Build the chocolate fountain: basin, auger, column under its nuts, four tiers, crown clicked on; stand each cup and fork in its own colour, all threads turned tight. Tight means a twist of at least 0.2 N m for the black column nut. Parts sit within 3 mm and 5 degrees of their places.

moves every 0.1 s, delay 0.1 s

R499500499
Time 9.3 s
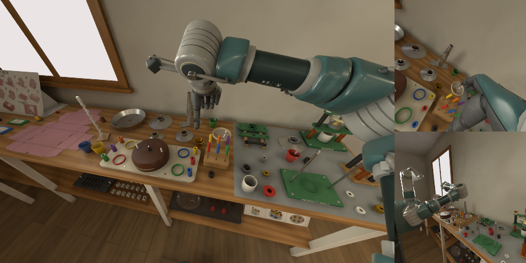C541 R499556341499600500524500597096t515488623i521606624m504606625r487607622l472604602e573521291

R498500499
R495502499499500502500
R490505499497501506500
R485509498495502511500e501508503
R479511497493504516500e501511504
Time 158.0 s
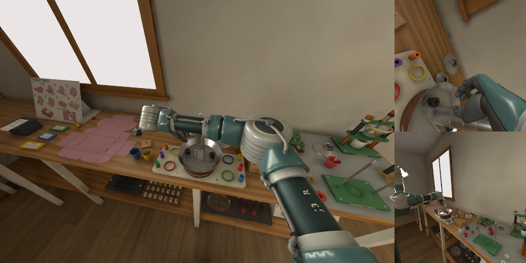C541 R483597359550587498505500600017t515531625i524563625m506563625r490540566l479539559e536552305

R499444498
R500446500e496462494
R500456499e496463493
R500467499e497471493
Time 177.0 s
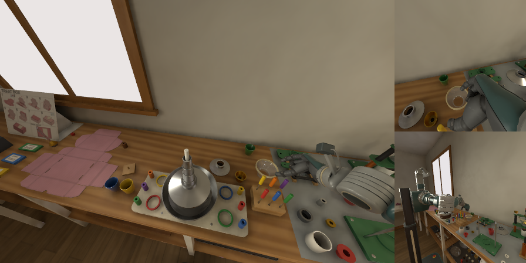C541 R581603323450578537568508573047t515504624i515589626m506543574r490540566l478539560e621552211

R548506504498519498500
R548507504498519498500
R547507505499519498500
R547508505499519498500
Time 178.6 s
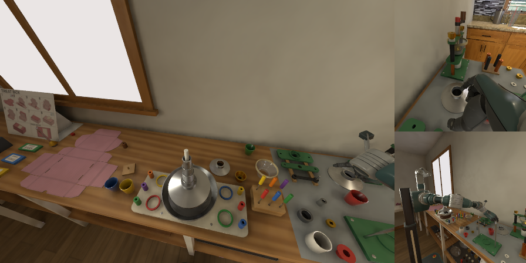C541 R664620332513584552596502473047t515504624i515589626m506543574r490540566l478539560e620554234

R530518503499513499500e489496541
R515520501499507499500e490494531
R505511500e494498518
hold
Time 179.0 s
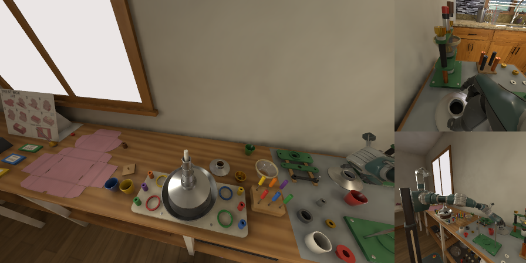C541 R678627333524585548589500455047t515504624i515589626m506543574r490540566l478539560e616554249

hold
hold
hold
hold
R498499499
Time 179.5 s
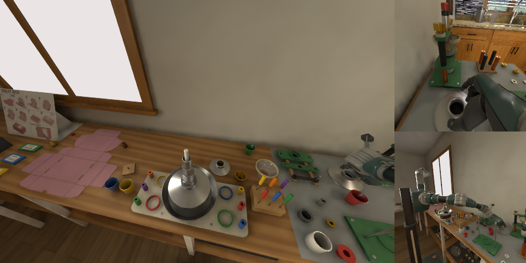C541 R678628333524585547589500455047t515504624i515589626m506543574r490540566l478539560e616554250

R498498499
hold
R498498499
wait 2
R500506500t500504500i500496500
R501513500
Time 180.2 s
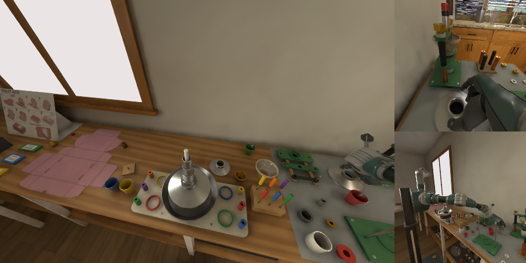C541 R678628333524585547589500455047t515504624i515589626m506543574r490540566l478539560e616554250

R501517500t500504500i500496500
R500515499501500500500t500504500i500496500
R499511499t500504500i500495500
R498507499i500495500
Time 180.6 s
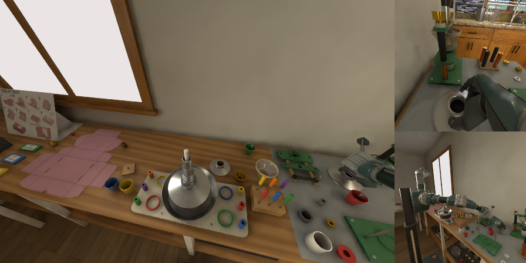C541 R679634333524585548589500455040t515508624i515584626m506543574r490540566l478539560e615558252

Rt500504500i500495500
R498500499i500495500
Rt500503500i500495500
Rt500504500i500495500
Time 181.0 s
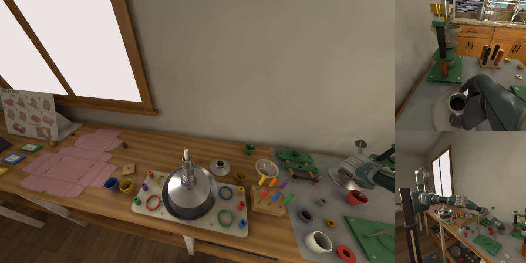C541 R679636333524584548589500455033t515513624i515578626m506543574r490540566l478539560e615559253

Rt500499500i500500499
Rt501507499i501492499m500500499l501500499
Rt501516498i502484497m500500497r500500497l501500497
Rt501522496i502478495
Rm500500497r500500497l501500497
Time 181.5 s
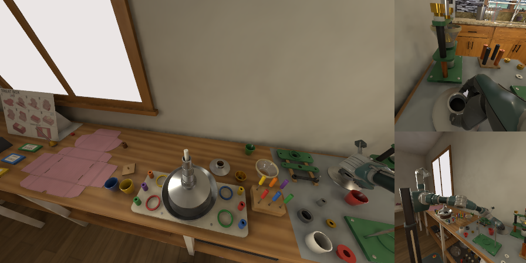C541 R679636334524584548589500455029t515515624i516575625m506543572r490540564l479539558e615559253

Rt501523496i502478495m500500497r500500497l501500497
Rm500500497
R499498498m500500497r500500497l500500498
Rm500500497r500501497l500500498
